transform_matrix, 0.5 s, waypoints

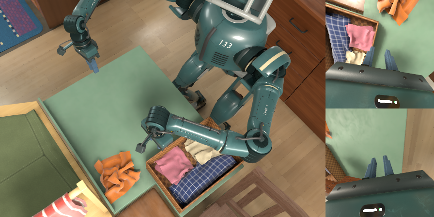R 508 -242 120, 1 34 -94, 8 -94 -34, 20. L 499 164 155, 0 0 -100, 5 -100 0, 30. Base. Camera 734 437 1212, -28 -31 -91, -79 61 4
right matrix: 0.997 0.080 0.008 0.508 0.073 -0.938 0.338 -0.242 0.034 -0.337 -0.941 0.120; gripper: 0.020
left matrix: 0.999 0.053 -0.005 0.499 0.053 -0.999 0.000 0.164 -0.005 0.000 -1.000 0.155; gripper: 0.030
base: 0.000 0.000 0.000

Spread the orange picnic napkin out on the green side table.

right matrix: 0.997 0.080 0.008 0.508 0.073 -0.938 0.338 -0.242 0.035 -0.337 -0.941 0.120
left matrix: 0.869 -0.495 -0.005 0.516 -0.495 -0.869 0.001 0.157 -0.005 0.002 -1.000 0.149
